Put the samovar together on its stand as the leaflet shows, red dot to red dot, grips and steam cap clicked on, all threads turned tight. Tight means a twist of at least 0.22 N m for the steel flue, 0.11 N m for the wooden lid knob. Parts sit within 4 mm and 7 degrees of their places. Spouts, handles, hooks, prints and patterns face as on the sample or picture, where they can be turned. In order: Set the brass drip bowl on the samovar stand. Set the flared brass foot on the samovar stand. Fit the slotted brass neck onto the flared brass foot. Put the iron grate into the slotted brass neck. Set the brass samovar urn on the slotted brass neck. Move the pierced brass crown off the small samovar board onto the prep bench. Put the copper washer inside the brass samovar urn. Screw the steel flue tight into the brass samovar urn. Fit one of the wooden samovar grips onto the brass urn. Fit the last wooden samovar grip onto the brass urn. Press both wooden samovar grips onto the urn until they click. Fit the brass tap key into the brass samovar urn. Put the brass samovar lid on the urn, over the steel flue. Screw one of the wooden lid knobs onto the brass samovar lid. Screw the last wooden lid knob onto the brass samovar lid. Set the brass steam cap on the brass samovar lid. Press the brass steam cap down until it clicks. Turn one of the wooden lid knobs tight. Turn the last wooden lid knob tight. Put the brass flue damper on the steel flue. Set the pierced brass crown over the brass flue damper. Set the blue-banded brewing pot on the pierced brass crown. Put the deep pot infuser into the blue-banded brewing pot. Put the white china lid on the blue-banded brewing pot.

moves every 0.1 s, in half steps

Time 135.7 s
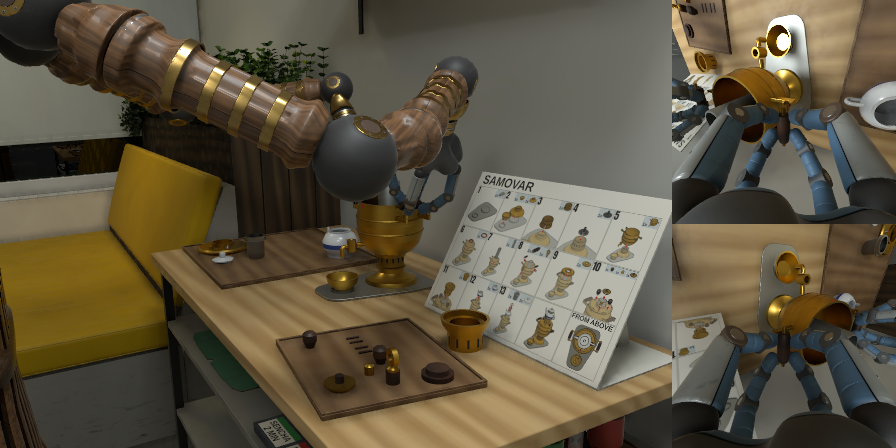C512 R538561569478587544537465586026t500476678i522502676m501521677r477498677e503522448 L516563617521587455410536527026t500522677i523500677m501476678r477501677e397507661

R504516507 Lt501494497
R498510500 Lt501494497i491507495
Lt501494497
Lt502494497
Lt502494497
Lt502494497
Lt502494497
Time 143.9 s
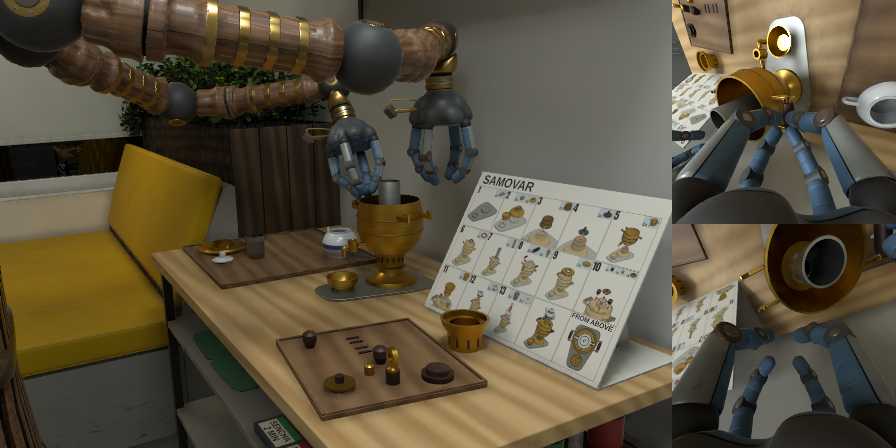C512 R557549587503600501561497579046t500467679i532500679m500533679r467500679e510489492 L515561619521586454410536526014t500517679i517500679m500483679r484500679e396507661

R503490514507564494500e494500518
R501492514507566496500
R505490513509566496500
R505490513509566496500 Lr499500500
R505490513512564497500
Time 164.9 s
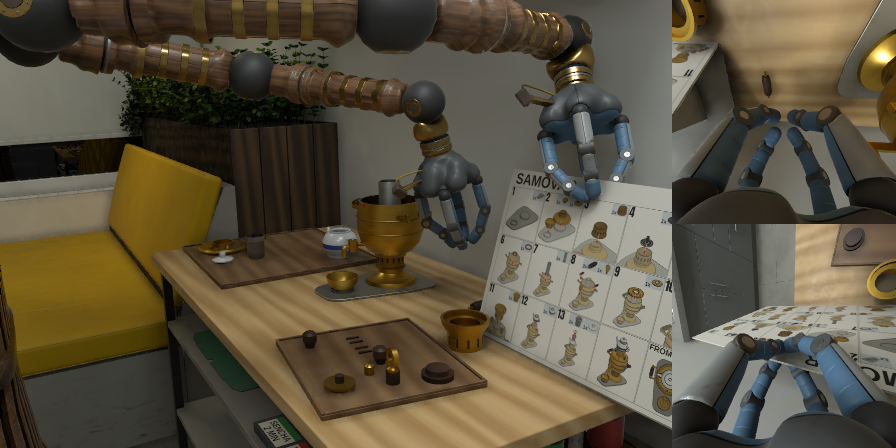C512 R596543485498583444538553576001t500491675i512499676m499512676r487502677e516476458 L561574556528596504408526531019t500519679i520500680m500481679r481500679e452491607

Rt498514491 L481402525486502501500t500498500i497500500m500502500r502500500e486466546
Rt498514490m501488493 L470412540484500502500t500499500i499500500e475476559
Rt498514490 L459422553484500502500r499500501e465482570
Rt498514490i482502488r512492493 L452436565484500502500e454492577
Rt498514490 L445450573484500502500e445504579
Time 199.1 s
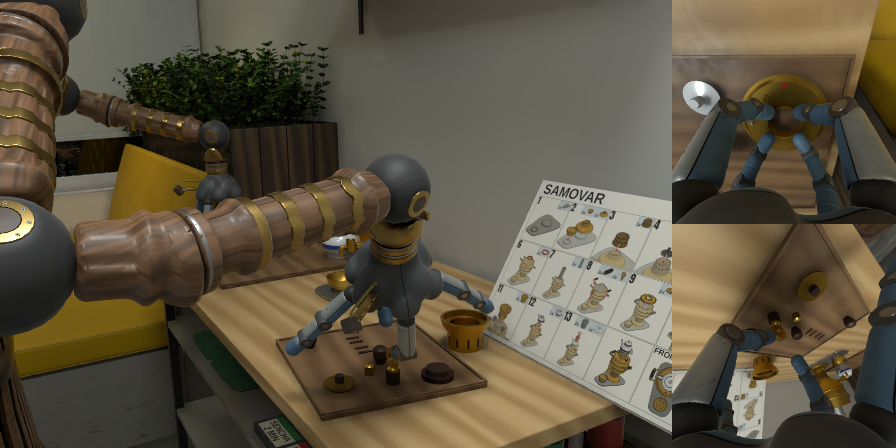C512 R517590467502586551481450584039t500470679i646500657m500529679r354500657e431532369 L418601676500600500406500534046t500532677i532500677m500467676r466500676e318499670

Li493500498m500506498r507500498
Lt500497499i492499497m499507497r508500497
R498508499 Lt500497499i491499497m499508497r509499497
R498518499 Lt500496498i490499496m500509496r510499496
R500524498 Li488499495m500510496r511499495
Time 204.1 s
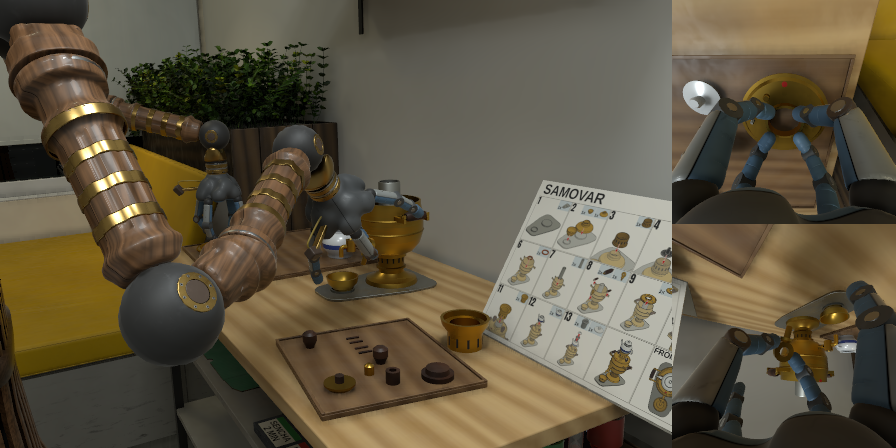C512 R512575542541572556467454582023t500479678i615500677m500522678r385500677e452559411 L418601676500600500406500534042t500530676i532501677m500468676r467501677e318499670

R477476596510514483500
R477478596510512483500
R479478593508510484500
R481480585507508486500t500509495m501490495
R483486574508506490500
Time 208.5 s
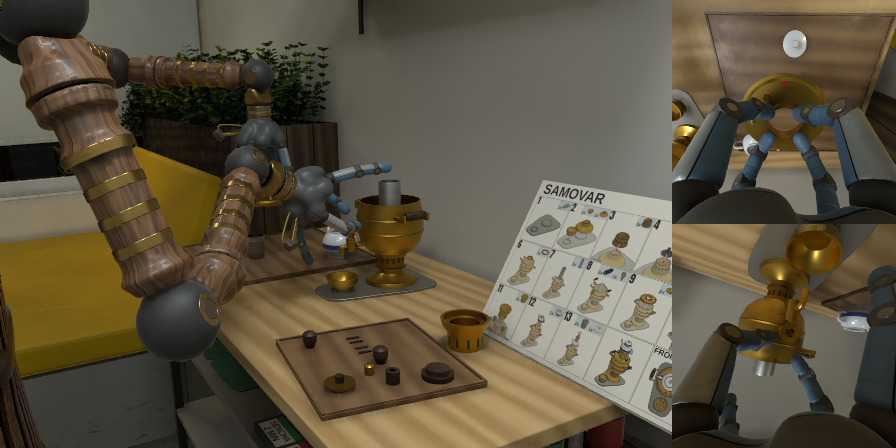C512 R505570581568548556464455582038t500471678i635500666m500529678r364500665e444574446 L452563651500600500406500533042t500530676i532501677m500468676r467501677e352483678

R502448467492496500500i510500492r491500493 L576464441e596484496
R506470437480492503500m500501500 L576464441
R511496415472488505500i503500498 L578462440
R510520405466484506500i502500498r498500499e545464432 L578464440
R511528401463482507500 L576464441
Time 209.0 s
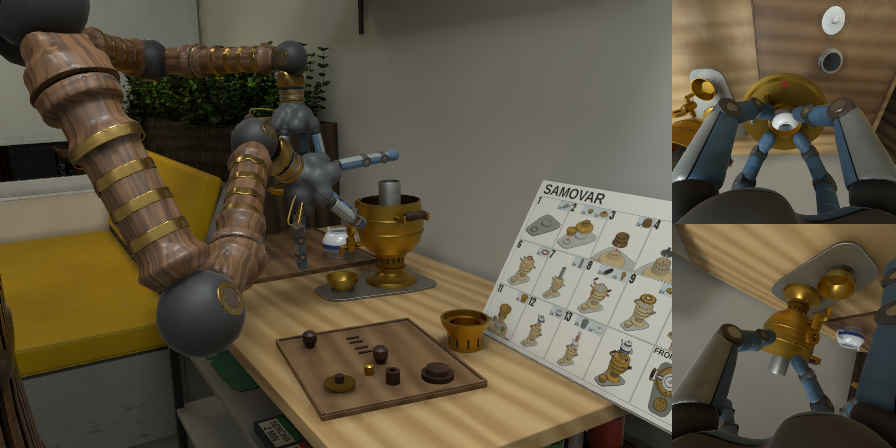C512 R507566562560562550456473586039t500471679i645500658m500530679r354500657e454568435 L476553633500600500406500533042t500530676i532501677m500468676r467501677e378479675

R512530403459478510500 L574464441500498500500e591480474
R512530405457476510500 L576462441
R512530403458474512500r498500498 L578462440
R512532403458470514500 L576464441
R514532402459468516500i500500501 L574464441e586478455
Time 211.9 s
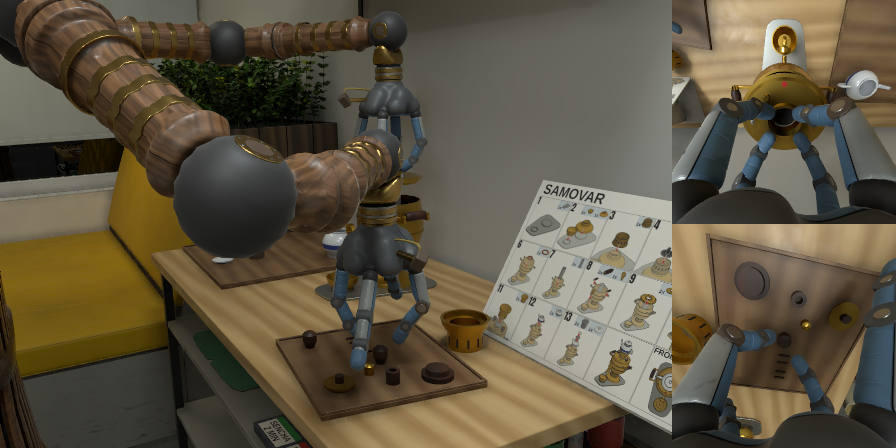C512 R514597485500600501404500529040t500471679i644500660m500530679r356500659e474523388 L529544594500600500405500532042t500530676i532501677m500468676r467501677e435473640

L496502499
L496506499502502500500
L496510501
L498510500
L498508500
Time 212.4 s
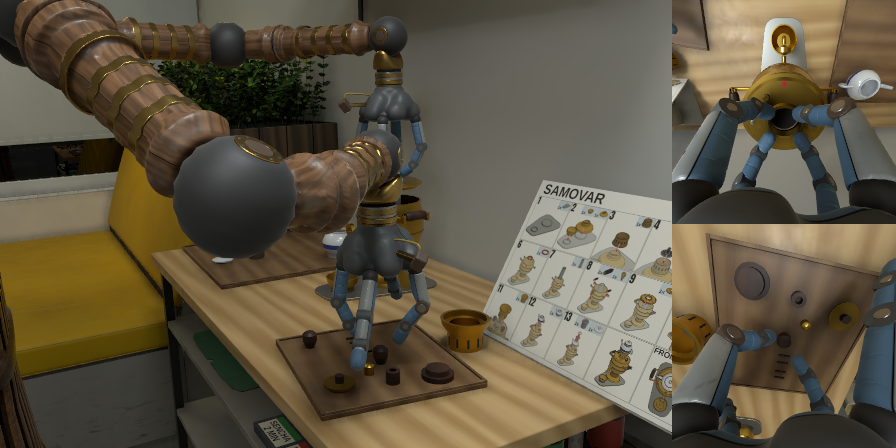C512 R514597485500600501404500529040t500471679i644500660m500530679r356500659e474523388 L529546594500600500405499532042t500530676i532501677m500468676r467501677e435474640

R496496501 L496506501
hold
hold
hold
R498512500 L498508500
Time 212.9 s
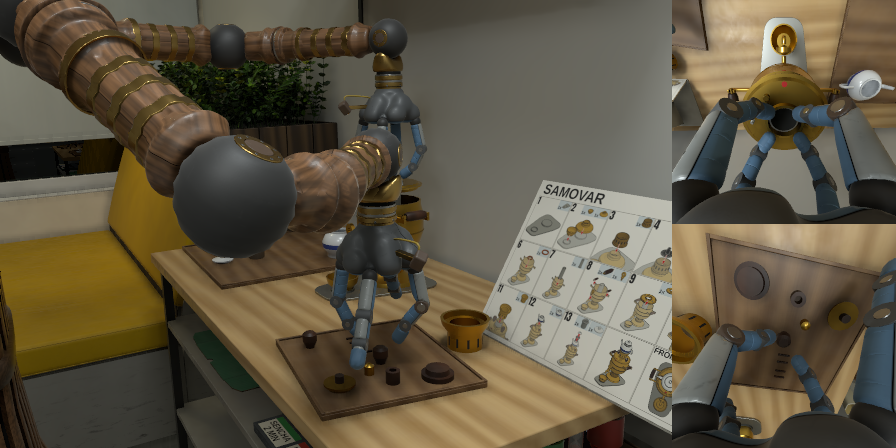C512 R514596485500600501404500529040t500471679i644500660m500530679r356500659e474523388 L529547594500600500405499532042t500530676i532501677m500468676r467501677e435475640

R499526502 L498518500
R497530503 L496522501
R496526501t500504499i502500498m500498500r498500498 L496520501
R498516500t500509499m500492500 L496522501500500498500
R498508500t500506500m500494500 L498528500
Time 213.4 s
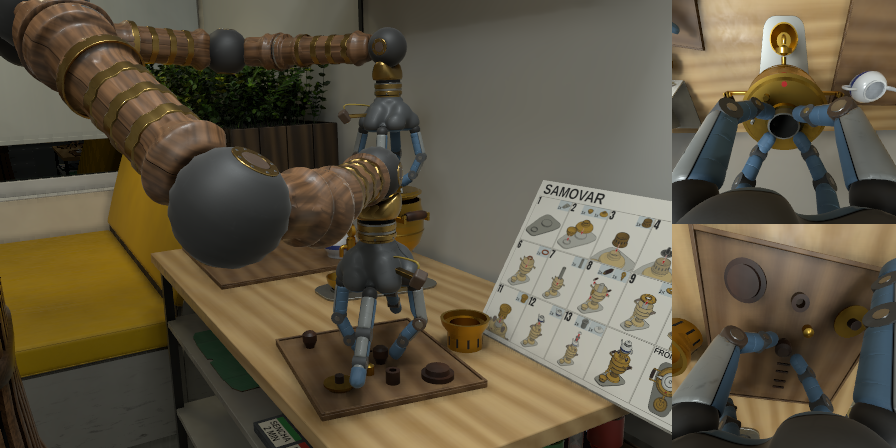C512 R513603485500600501404500529030t500477678i643500661m500526679r357500660e473525389 L528552594500600500405500532043t500531676i532501677m501468676r467501677e435478640

Rt500503499i502500498m500494498r499500499 L499532502
Rt500501500i503500497m500498500r497500497 L499536502t500494498i489499495m499510496r510499496
Rt500504500m500496500r497500497 L500518502t500498499i496499498m499503499r503500498e503506495
Rt500503501m500497501 Lt500500499i500499500m499499500r499500500e505498495
R498498500t500501500m500498500 Lt500500499i501499500m499498500r498500500
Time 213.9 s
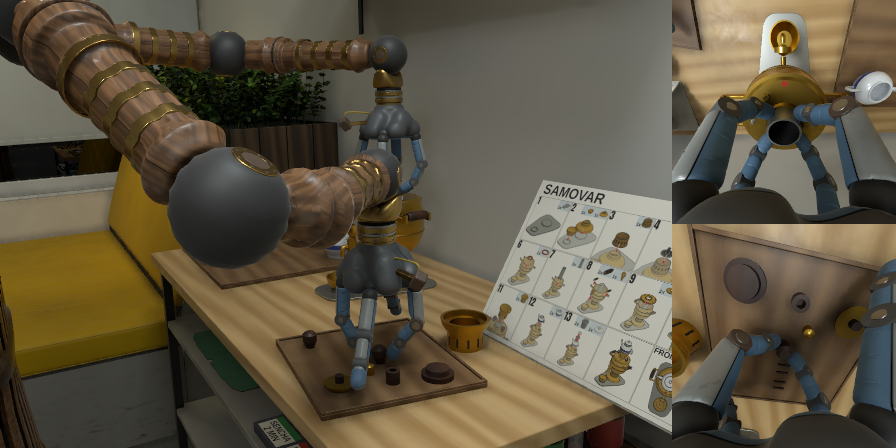C512 R513604485500600501404500529023t500480679i642500661m500522679r357500661e473525389 L529556593500600500405500533045t500533676i532502676m501467676r467502676e435479639

Rt500504497i503500497m500493496r498500498 Lt500501500i502499501m499498501r498500501
Rt500509494i499500501m500486492r502500501 Lt500502500i503499501m499497500r497500501
Rt500512493i495500504m500482490r506500505 L499504502t500506501i509499502m500494501r492499501
Ri493500506m500484491r507500505 L496490501t500510502i513498502m500492501r489499501
Rt500512494i492500506m500484491r506500504 L496472501t500512503i514498503m500492502r492499502
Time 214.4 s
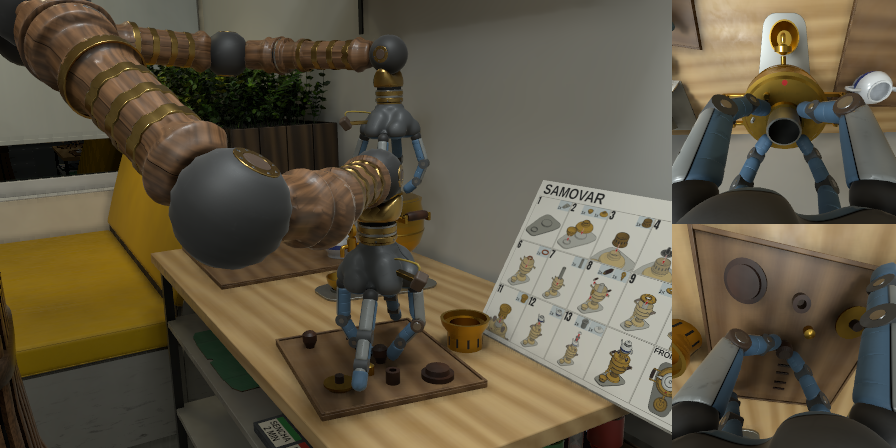C512 R514604485500600501404500529019t500481678i636500666m500520678r367500668e473526389 L529555594500600500405500532061t500541677i542500678m501460677r458501677e435479639

Ri493500505r504500503 L492448508500492500500t500507502i506499501
L485440516500482500500t500500501i498500500m499500501r501499501
Ri499500501r498500499 L472456537500462500500t500491500i490500500m499507501r507499500e475480526
L462478558500446500500t500488500i488500500m500511501r512500500e464488537
L460490567500438500500t500488500i488500500m500512500r512500500e456496541
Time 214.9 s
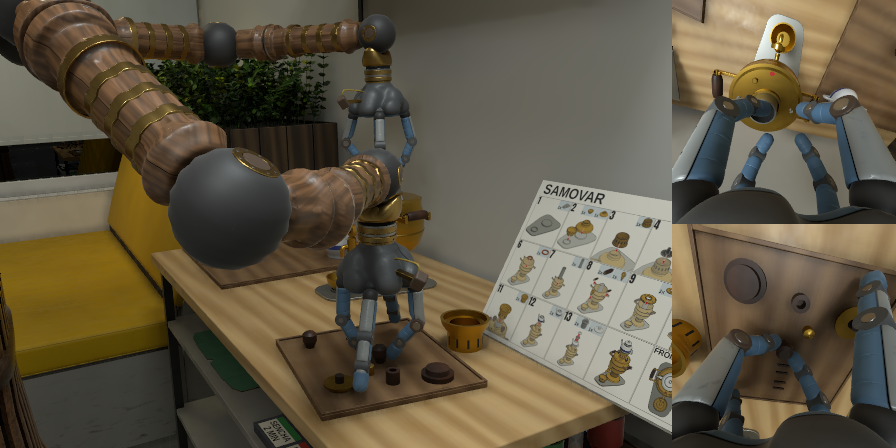C512 R514604485500600501404500529019t500481678i629500671m500520678r370500671e473525389 L524544602500600501400500505055t500537679i539500679m500463679r462500679e429473646

L461496561498436500500t500488500i487500500m500513500r512500500e459502536
L462498556498436500500t500488500i487500500m500513500r513500500
L465498553500436500500t500488500i487500500m500513500r513500500
L466500549500436502500t500488500i487500499m500513499r513500499
L466498549500436502500t500495500i493500499m500507499r507500499e470502521
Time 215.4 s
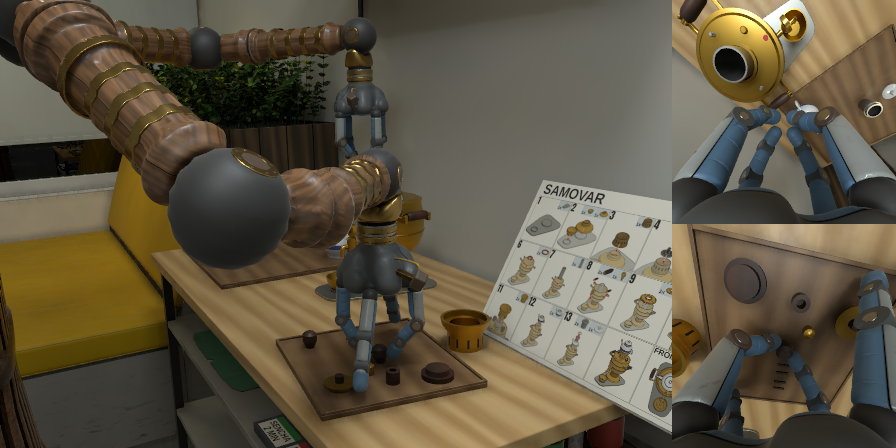C512 R514604485500600501404500529019t500481678i629500671m500520678r370500671e472526389 L515544617500600500416500446017t500518679i520500680m500481680r480500679e417475656

L466498549500438500500t500494499i494500499m500506499r506500499e468500522
L466498549500438500500t500498499i497500499m500503499r503500499e464504523
L466498549500436500500t500494497i492500495m500509495r508500495e470506520
L468498549500436500500t500501500i499500500m500501500r501500500e471506517
Re506500507 L470496548500436500500t500497498i494500497m500506497r506500497e469500518
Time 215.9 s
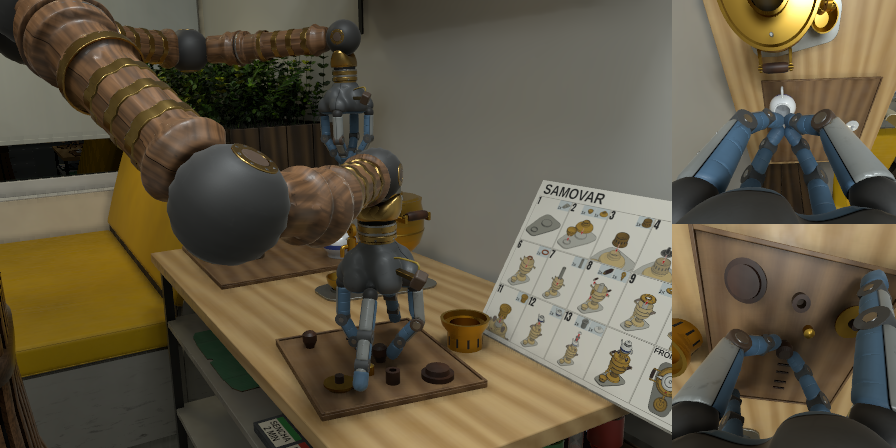C512 R514604485500600501404500529019t500481678i630500671m500520678r370500671e472525389 L506543632500600500469500405006t500513678i514500678m500488678r487500678e406475663

L468500547500436500500t500499500i498500500m500502499r502500500e467500518
L466500549500436500500t500494497i492500495m500509495r509500495
L467494551500438500500t500499500i499500499m500502499r502500499
L465498551500438500500t500502501i502500501m500499501r498500501
L465498553500436500500t500499500i499500500m500502499r502500499e468502514
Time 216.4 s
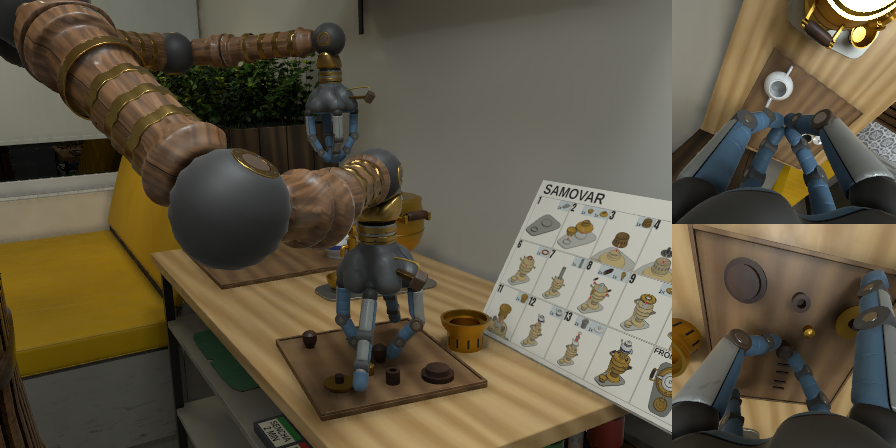C512 R514604485500600501404500529019t500481678i630500671m500520678r370500671e473526389 L497543646501600500530500405005t500513678i514500678m500488678r487500678e395476669

L463498554500438500500t500499499i497500499e466496514
L462498556500440500500t500494497i490500495m500509495r509500495
L464498556500446500500t500500501i500500501m500499501r500500501
L467496553500454500500t500500501i500499500m500501500r501500500
L469498544500470500500t500499499i498500499m500503499r502500499
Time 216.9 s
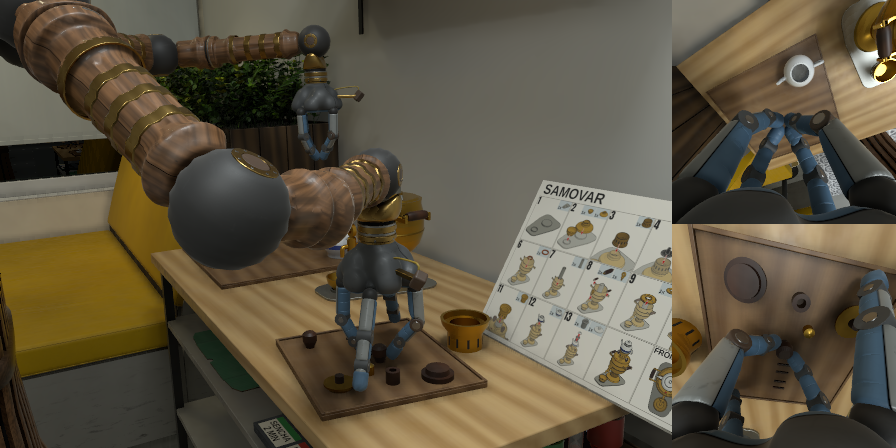C512 R514604485500600501404500529019t500481678i630500671m500520678r370500671e473526389 L488543662501600500573499431005t500513679i513500678m500488678r487500678e384477673

L474498537500482502500t500499500i500500501m500499500r500499500e481500505
L484498520t500500501i500500501e494492501
Lr500500501
hold
L500498498t500500499r501500500
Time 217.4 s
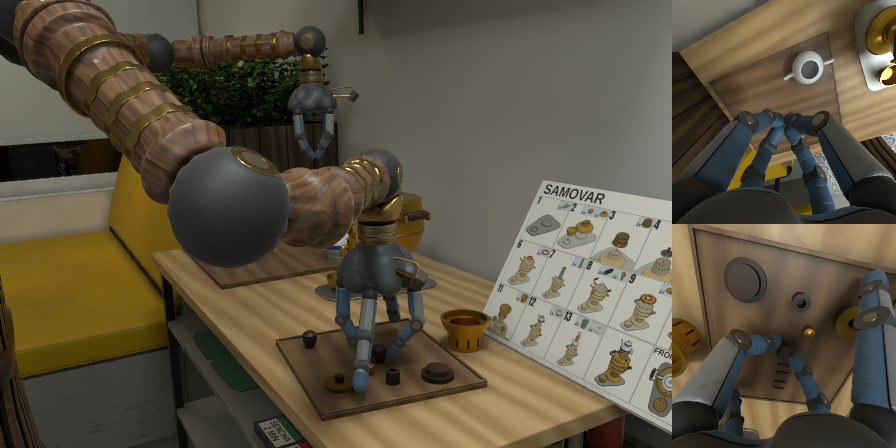C512 R514604485500600501404500529019t500481678i630500671m500520678r370500671e473526389 L486543666500600500576500435007t500513680i514500679m500487679r486500679e381476674

hold
hold
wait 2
L499498496
hold
hold
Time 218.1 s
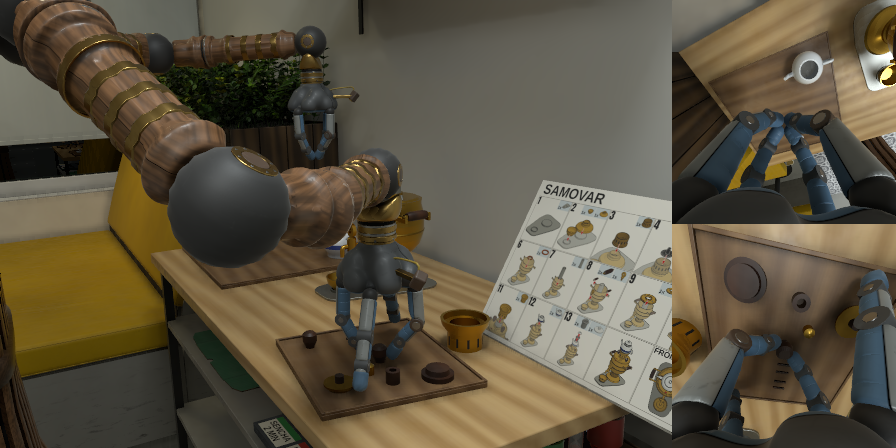C512 R514604485500600501404500529019t500481678i630500671m500520678r370500671e473525389 L486543665500600500576500435007t500513679i513500679m500487679r487500679e381476674

hold
R499482502500502500500t500513492i499500500m500482490r501500500
R498466509500506500500t500514492
R501456529500512500500i498500501r502500501
R502450553500516500500i495500503m500481489r506500503
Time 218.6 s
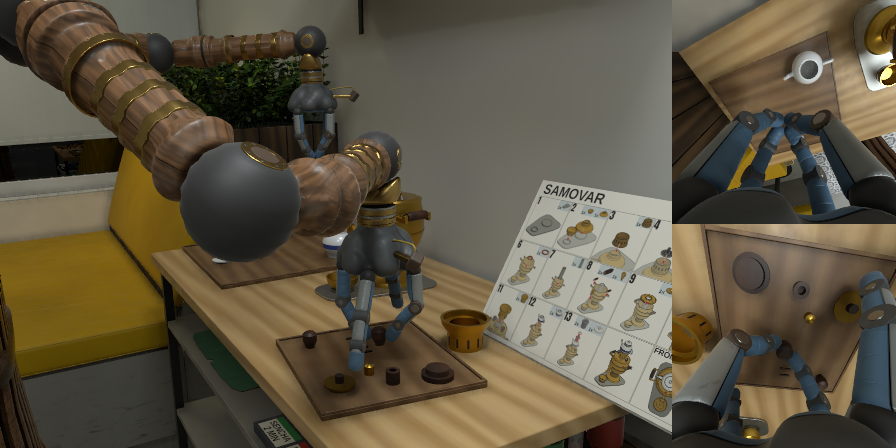C512 R514596490500600501406500535019t500481678i628500672m500520678r372500671e475525391 L486543665500600500576500435007t500513679i513500679m500487679r487500679e381476674

R503448573498524500500i494500503 L498500500
R504448587498530500500
R505450591500532500500i496500502r505500503
R504452587500534500500i496500502r505500502e558486581
R503452583500536500500e564464577
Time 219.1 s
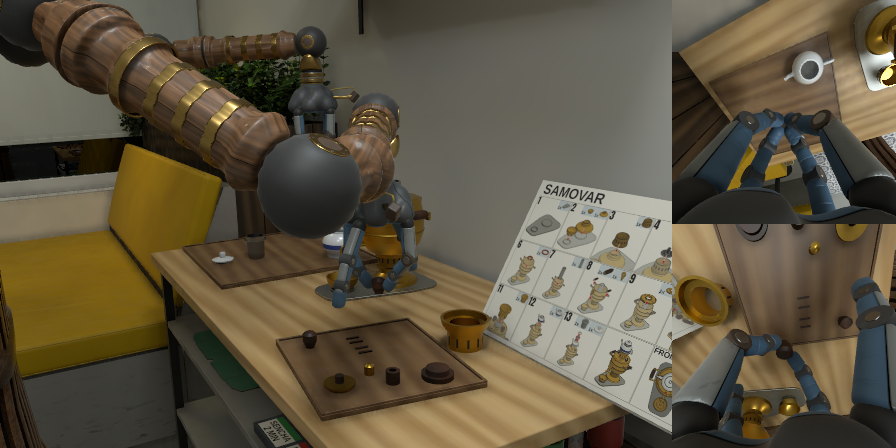C512 R516582514500600499421500562019t500481678i620500676m500520678r382500676e490525411 L486543666500600500576500435007t500513679i513500679m500487679r487500679e381476674

R503452582501536498500e563452574
R502454580501536498500i497500501r502500501e556452573
R504456577502536500500e543468576
R505458575502536501500e533478577
R505458573502534500500e538454573
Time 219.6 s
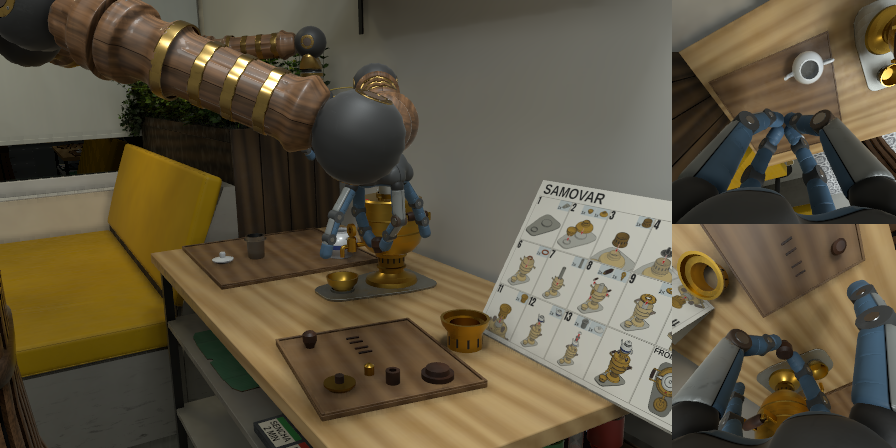C512 R518570536500600500448500585019t500481678i616500677m500520678r384500677e504514432 L486543666500600500576500435007t500513679i513500679m500487679r487500679e381476674

R503458573502534500500e534454574
R503458573502536500500e522474577
R504458571502536500500
R504458571502536500500e520462575
R503458571500536500500e522444575
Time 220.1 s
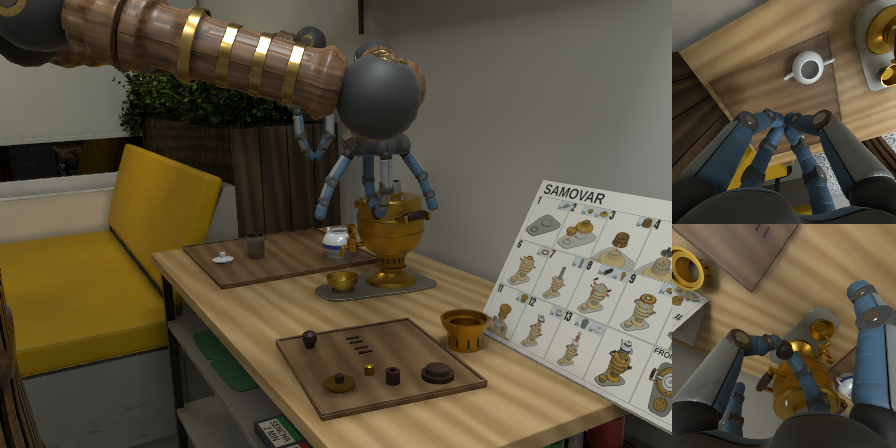C512 R519559557500600500480500598019t500481678i616500677m500520678r384500677e511504452 L486543666500600500576500435007t500513679i513500679m500487679r487500679e381476674

R505456573501534498500e515452579
R506454577501534498500
R504454577502536500500
R504454579502536500500
R505454583502534500500
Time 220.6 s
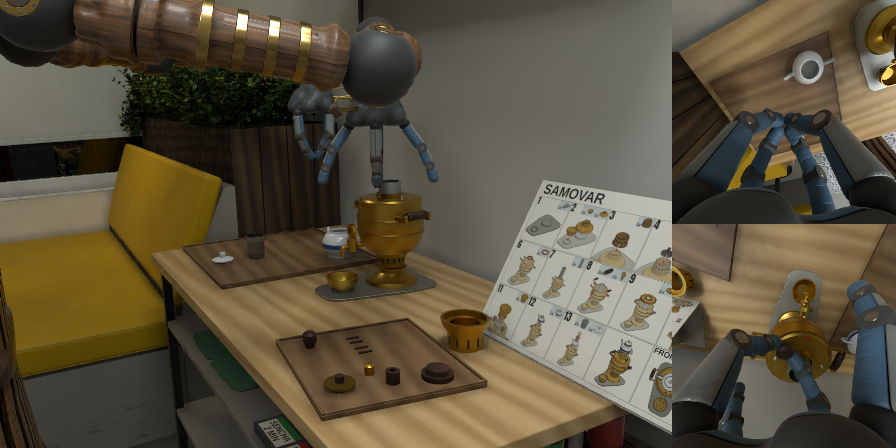C512 R521548578500600499512501599019t500481678i616500677m500520678r384500677e513494475 L485543666500600500576500435007t500513679i513500679m500487679r487500679e381476674

R505458589501534498500e486464598
R505468591501532498500e480464599
R505488583501528498500e476478588
R504512571502524500500
R503530547502518500500
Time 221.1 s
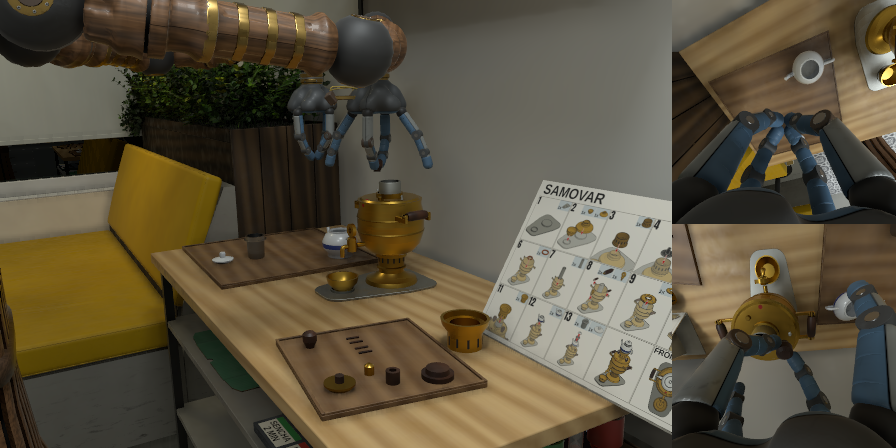C512 R522543604499600499542501591019t500481678i616500677m500520678r384500677e507487500 L485543666500600500576500435007t500513679i513500679m500487679r487500679e381476674

R501542522501512498500
R501538506
R500526498
R499512496
R499504496502500500500
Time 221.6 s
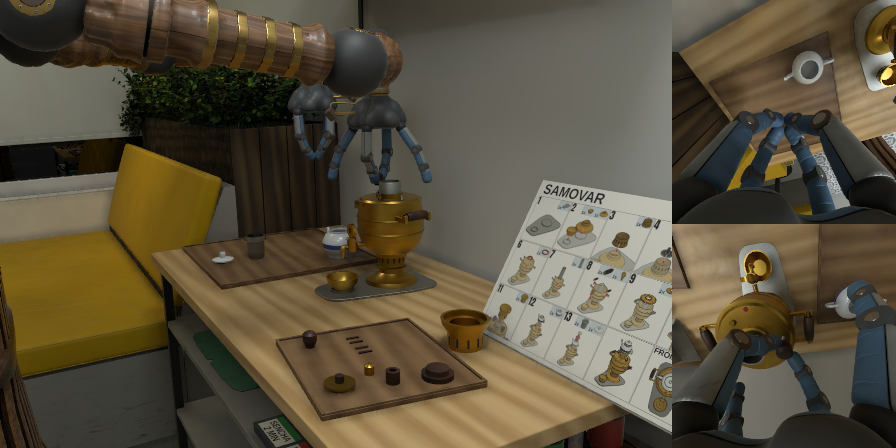C512 R523551606500600500545500589019t500481678i616500677m500520678r384500677e505491503 L486543666500600500576500435007t500513679i513500679m500487679r487500679e381476674

hold
hold
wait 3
R499498494
hold
R501498494
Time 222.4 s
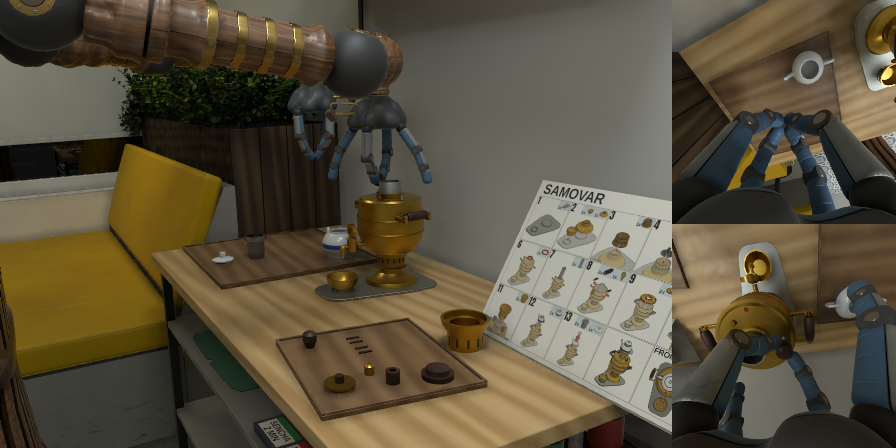C512 R523551605500600500545500589019t500481678i616500677m500520678r384500677e506491502 L485543666500600500576500435007t500513679i513500679m500487679r487500679e381476674

R499498496
hold
hold
R497502495
R494506493
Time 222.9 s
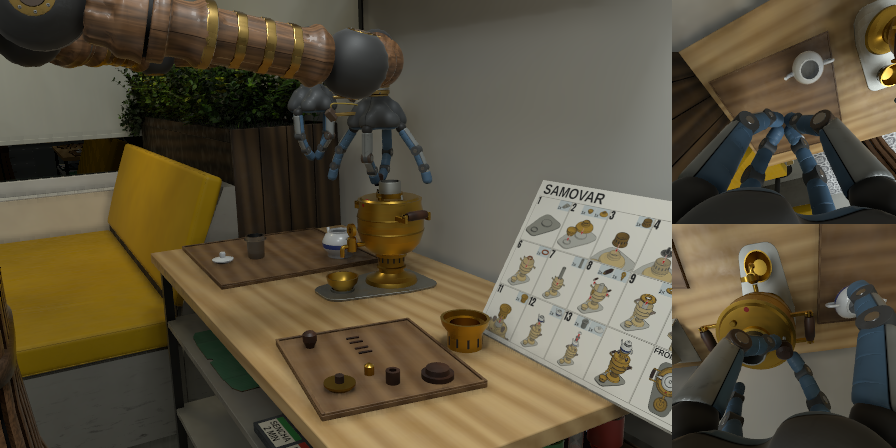C512 R523552605500600500545500589019t500481678i616500677m500520678r384500677e506492502 L485543666500600500576500435007t500513679i513500679m500487679r487500679e381476674

R496510493
R499510494
R499510496
R498508499
R498508499
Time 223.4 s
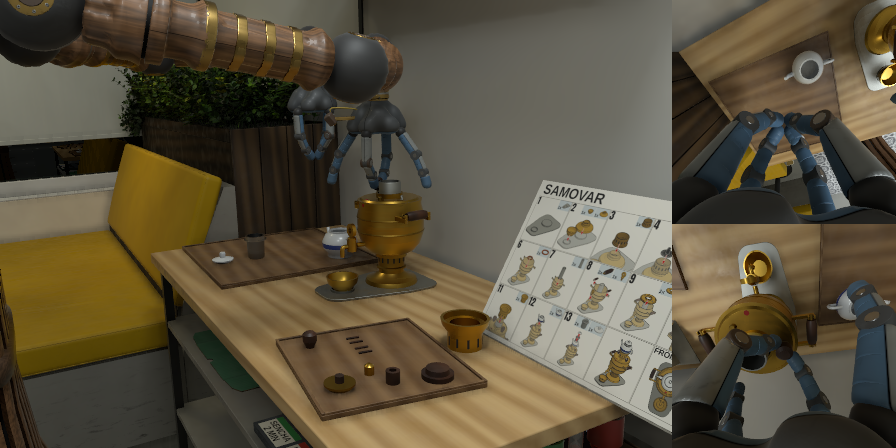C512 R522554604500600500545500589019t500481678i616500677m500519677r384500677e505493501 L485543666500600500576500435007t500513679i513500679m500487679r487500679e381476674

Ri499500500m500482490
hold
hold
hold
R499498496
R499490496e499488506
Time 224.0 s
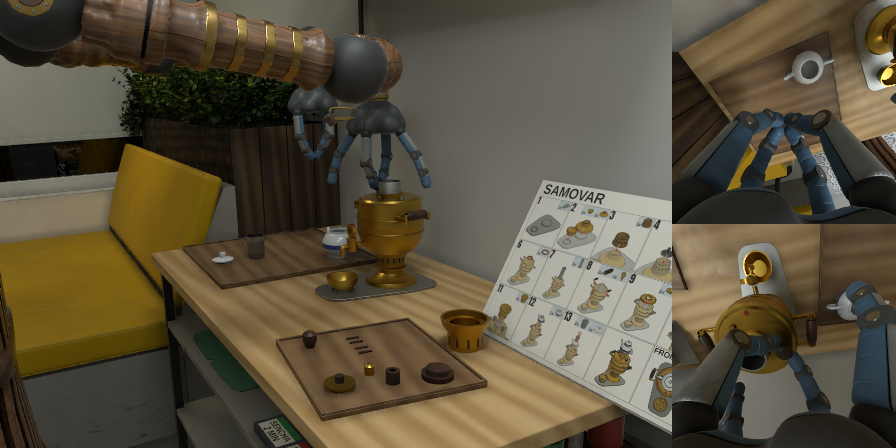C512 R522554604500600500545500589019t500481678i615500677m500519677r384500677e505493501 L485543666500600500576500435007t500513679i513500679m500487679r487500679e381476674

R500484498
R499482496
R497488495
R497494497
hold
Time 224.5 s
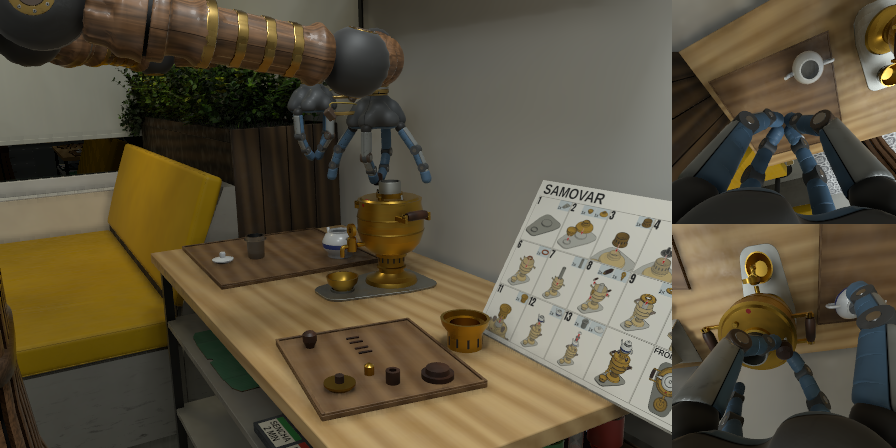C512 R522551604500600500545500589019t500481678i615500677m500520677r384500677e506491501 L485543666500600500576500435007t500513679i513500679m500487679r487500679e381476674

hold
hold
R500502498
R498508499
R498512499
R498512499
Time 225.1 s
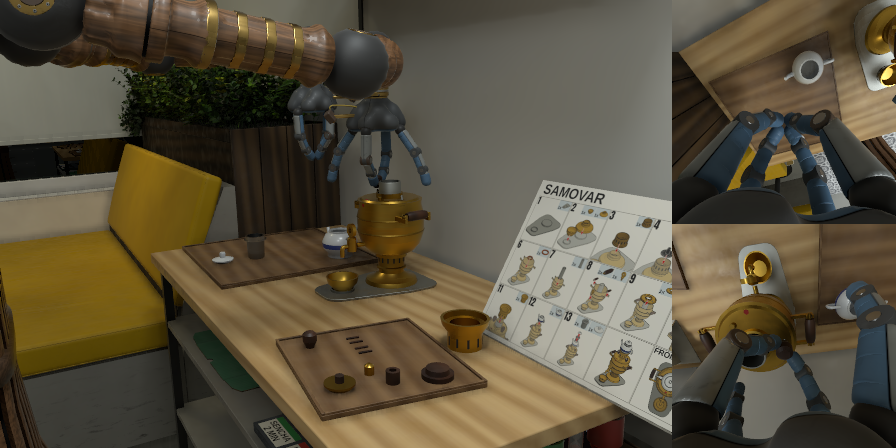C512 R522553605500600500545500589019t500481678i615500677m500520677r384500677e506492502 L485543666500600500576500435007t500513679i513500679m500487679r487500679e381476674

R499510496
R499508496
R499504496
hold
hold
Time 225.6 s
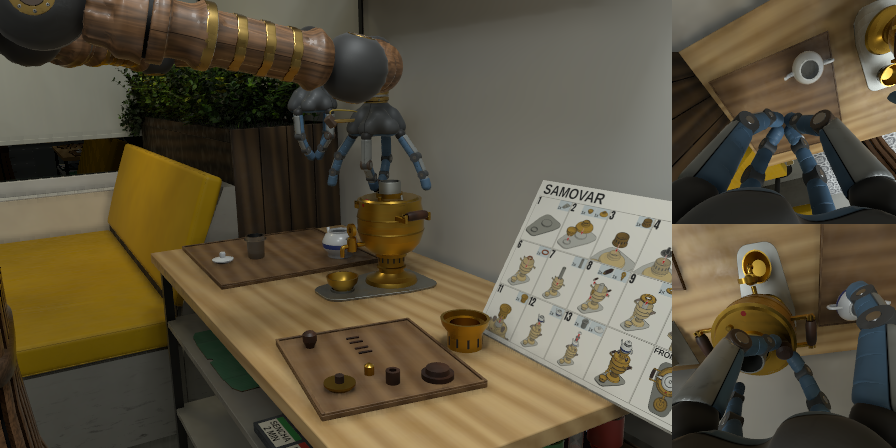C512 R522555605500600500545500589019t500481678i615500677m500520677r384500677e505493502 L486543666500600500576500435007t500513679i513500679m500487679r487500679e381476674

hold
hold
R499498496500538500500t500516490m500479488
R499498496500576500500t500517490e494508510
R497498497500586500500
R498498499502586500500m499479488
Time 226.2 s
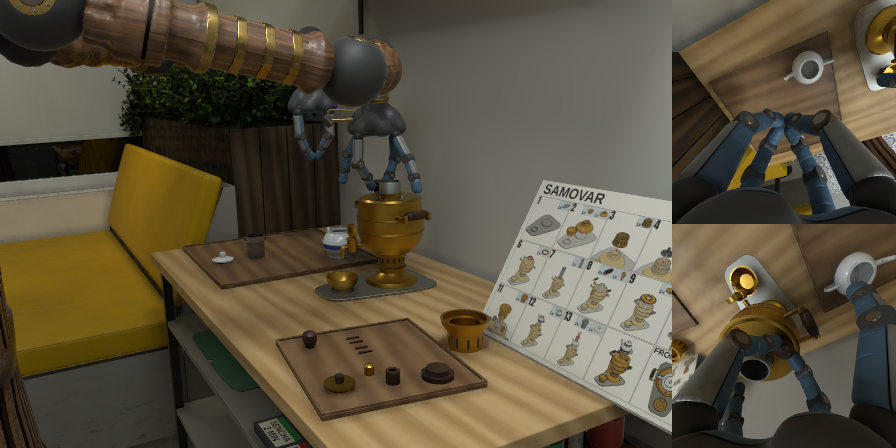C512 R523555605500600500580500560019t500481678i615500677m501520677r384500677e505495502 L486543666500600500576500435007t500513679i513500679m500487679r487500679e381476674

R498498499500586500500e492510510
R497498497500586500500
R497496497500586500500
R499498496500580500500t500513493m499484491
R499496496500548500500t500504498m500494498
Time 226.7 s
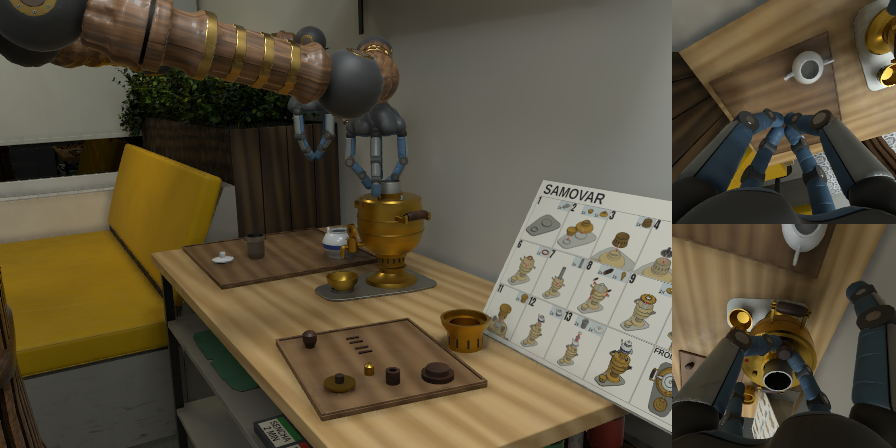C512 R522555605500600500599500483019t500481678i615500677m501520677r384500677e503499503 L486543666500600500576500435007t500513679i513500679m500487679r487500679e381476674

R500494498500516500500t500499500m500501500e497494507
hold
Rt500499499m500501499
Rt500498499m500502499
R499496496t500498500 L499498496
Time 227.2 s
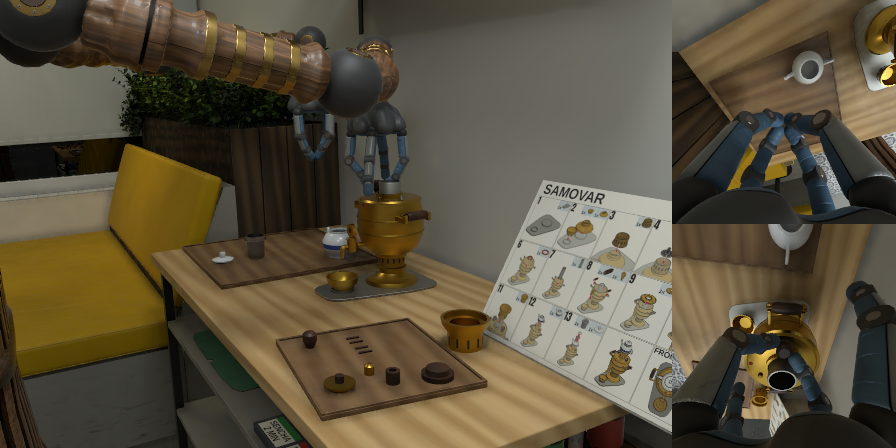C512 R523554605500600500597500476025t500478678i615500677m501522677r384500677e503499503 L485543666500600500576500435007t500513679i513500679m500487679r487500679e381476674

R497482497t500498500m500502500 L507498484
R497466495t500498501i513500494r488500494 L515498470500502500500
R494452485t500498501i517500491m499502501r483500491 L526498453500506500500
R491446469t500495501i517500490m499505501r479500487e514476480 L535498440500508500500e547502483
R480462441t500495500i516500489m499505501r485500489e528470446 L544498426500512500500e558500478
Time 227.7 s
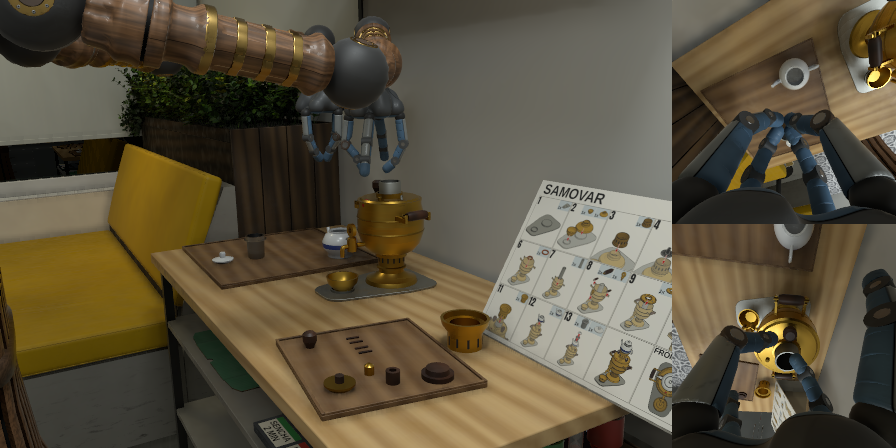C512 R521545602500600500597500476031t500475679i630500669m500525678r368500669e506495500 L491543657500600500574500432007t500513679i513500679m500487679r487500679e388476672

R470484415500502500500t500496500i513500490m500504501r488500490e538466417 L548498417502514500500e565502472
R464504402i510500492r492500493e531486406 L551498410501514498500e569504471
R464514402i506500495r494500495e525490408 L553498411500516498500e570502465
R463522404499502502500m500501500e518500411 L552498414500518500500e573504460
R465524404e509518416 L550500416500516500500e572504458
